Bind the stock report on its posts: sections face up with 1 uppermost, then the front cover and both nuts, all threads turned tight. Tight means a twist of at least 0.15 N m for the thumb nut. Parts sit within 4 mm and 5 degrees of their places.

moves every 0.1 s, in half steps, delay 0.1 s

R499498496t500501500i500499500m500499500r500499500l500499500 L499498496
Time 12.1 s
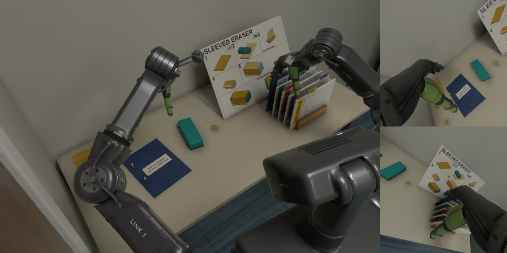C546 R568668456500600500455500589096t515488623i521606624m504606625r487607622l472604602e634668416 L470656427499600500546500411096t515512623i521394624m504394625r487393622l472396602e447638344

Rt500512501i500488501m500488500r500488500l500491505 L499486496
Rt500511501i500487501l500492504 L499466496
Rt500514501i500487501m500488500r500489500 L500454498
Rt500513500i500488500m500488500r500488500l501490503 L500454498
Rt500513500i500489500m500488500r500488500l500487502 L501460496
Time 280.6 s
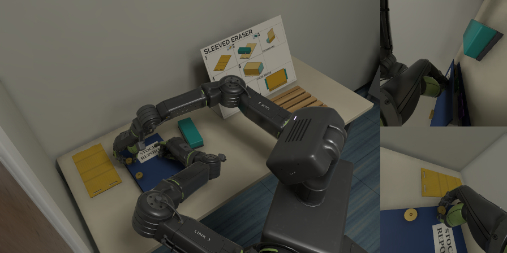C546 R430726429500600500400500500016t516532624i524563625m506563625r490541563l479539557e524678461 L464728434431570518531552420000t512454622i521449626m504449626r488453622l472415609e468675345

R498498500500522500500t501522492i498490497m500490496
R498498500500536500500t501519493i499491497m500491496r500500497l500500498
R500498500502550500500t502521492l500500498
R500498502502552500500t504524491i498490497m499489495r500500497l500500498
R499498502502544500500t506526490i498489497m499487495l500501498
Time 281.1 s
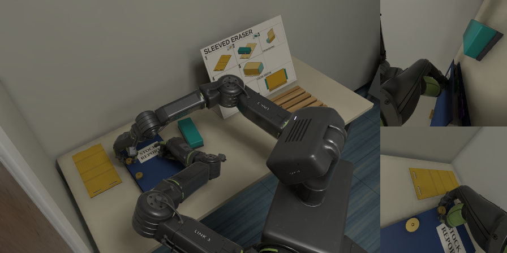C546 R430725429500600500406500534016t512532624i524562625m507564625r491540559l479539554e521675457 L465728434431570518531552420000t512454622i521449626m504449626r488453622l472415609e468675345

R499498504500530500500t508527489i498489496m499486494r499501497l500501498
R501498504500516500500t510527489
Ri497490496l500501499
hold
Rt511527489r500502499l500501499
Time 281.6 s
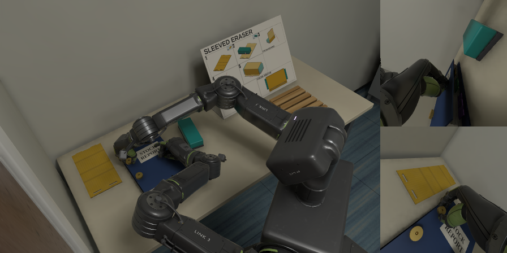C546 R430725429500600500412500547015t512532624i524562625m506564625r490541557l478541551e520674454 L465728434431570518531552420000t512454622i521449626m504449626r488453622l472415609e468675345

hold
hold
R499498504500508500500
R499498504500518500500
R499498502502522500500
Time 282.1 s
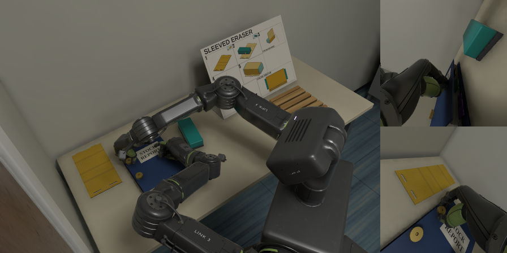C546 R430725429500600500415500552016t513532624i524562625m506563625r490543556l478541551e519673453 L465728434431570518531552420000t512454622i521449626m504449626r488453622l472415609e468675345

R499498502502520500500t510528488i498488496
R501498504500512500500
hold
hold
hold
R499498502500510500500t511528489
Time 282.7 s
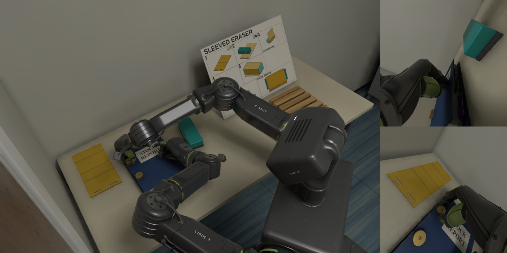C546 R430725429500600500420500560015t514532624i525562625m506563625r490543556l478541551e518673451 L465728434431570518531552420000t512454622i521449626m504449626r488453622l472415609e468675345

R499498502500520500500
R499498502500522500500
R499500504500520498500
R499500504501514498500
R500498502502506500500t512529488
